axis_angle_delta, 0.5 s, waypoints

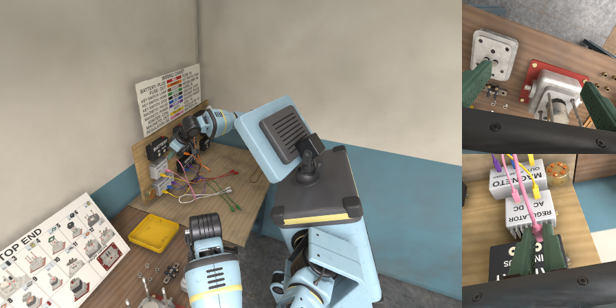R 708 -149 280, 56 -1 -83, 4 100 1, 11. L 340 335 229, 0 0 -100, -1 100 0, 110. Base. Camera 194 680 870, 22 -83 -52, -96 -28 4

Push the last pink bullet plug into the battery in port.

right position: 1.8 -0.3 -0.6; rotation: -0.09 -0.01 -1.00 3.3; gripper: 0.0
left position: 0.0 0.0 -0.1; rotation: -0.44 0.13 -0.89 0.5
base: 0.0 0.0 0.0
